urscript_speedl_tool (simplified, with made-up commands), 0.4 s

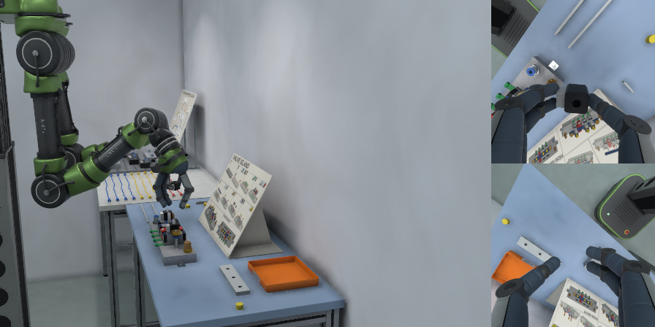R -201 412 1426, 0 100 0, -88 0 47, 35, tips 0 -26 146, 12 26 146, -12 26 147. L -273 492 1949, 0 100 1, 57 -1 82, 35, tips 0 26 145, 12 -27 146, -12 -27 147. Base. Camera 1453, 0 21 98, 100 0 0

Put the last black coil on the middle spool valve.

right: speedl(in_tool([0.000, 0.000, 0.000, 0.00, 0.00, 0.00]), a=5)
right: rq_move(184)
right: set_thumb([0.000, 0.000, 0.000])
right: set_index([0.000, 0.000, 0.000])
right: set_middle([0.000, 0.000, 0.000])
left: speedl(in_tool([-0.185, -0.219, 0.001, -0.01, -0.01, 0.96]), a=5)
left: rq_move(213)
left: set_thumb([0.000, 0.000, 0.000])
left: set_index([0.000, 0.000, 0.000])
left: set_middle([0.000, 0.000, 0.000])
set_base([0.000, 0.000, 0.000])
